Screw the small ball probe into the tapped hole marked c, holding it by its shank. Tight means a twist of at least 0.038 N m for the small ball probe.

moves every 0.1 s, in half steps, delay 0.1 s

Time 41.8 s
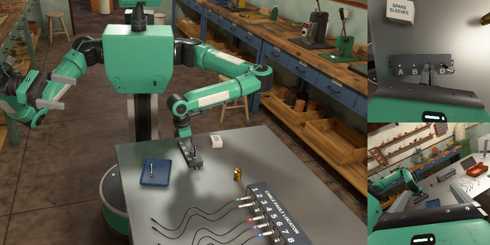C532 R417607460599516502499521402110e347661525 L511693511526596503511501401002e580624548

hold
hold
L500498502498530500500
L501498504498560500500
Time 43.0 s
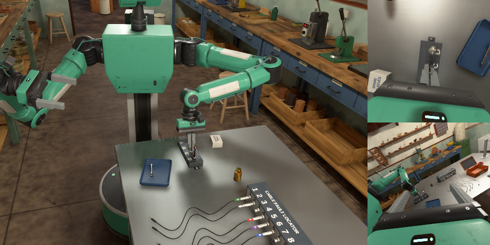C532 R417607460599517502499521402110e347660525 L512693513503597475401500487002e592620562

L506498501500614498500
L504498499498610498500e518494531
L504498499498608498500
L504498499500608498500
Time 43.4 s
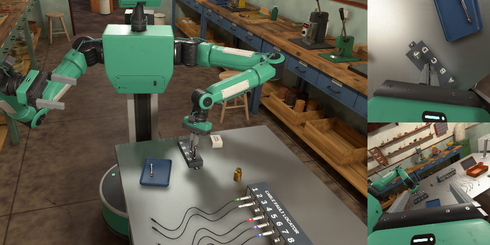C532 R417607460599517502499521402110e347661525 L513693512482597482429500571002e599618572

L503498496500608498500e493496489
L503498496498610498500
L503498496498600498500
L500498498498580498500
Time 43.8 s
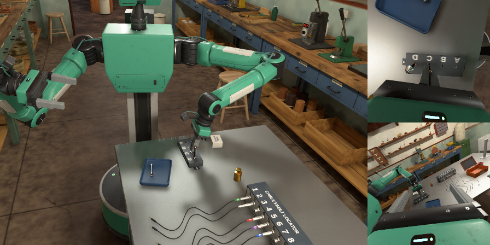C532 R417607460599516502499521402110e347660525 L513693512474597498490500600002e598618571

L500498498498552498510
L500498500498524500508
hold
L500498502
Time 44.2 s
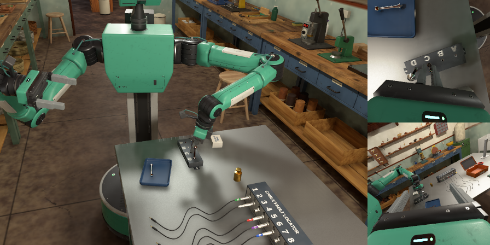C532 R417607460599517502499521402110e347660525 L513693511475597506522500597012e596619568

L500498502500484498500
L499498504500458500500e505492509
L501498506500428500500
L501498506500406502500
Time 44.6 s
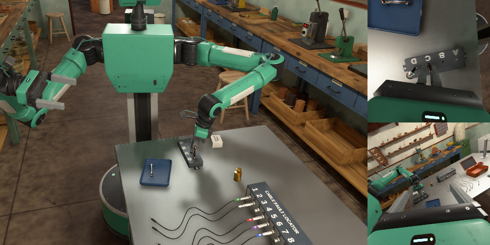C532 R417607460599516502499521402110e347660525 L513693511475597501503500600010e597618569

L497498506500394502500
L497498506500388502500e501498504
L495498505500388500500
L495498503500388500500
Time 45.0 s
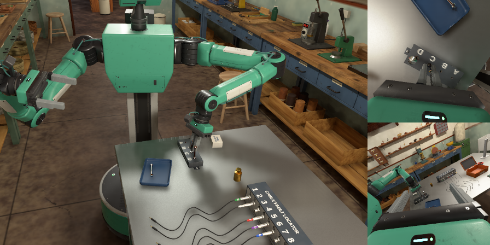C532 R417607460599517502499521402110e347660525 L513693512481597483433500574010e599618573

L495500503500386500500e481504465
L495498503500384502500
L493498503500382502500e462502444
L494498501500382500500
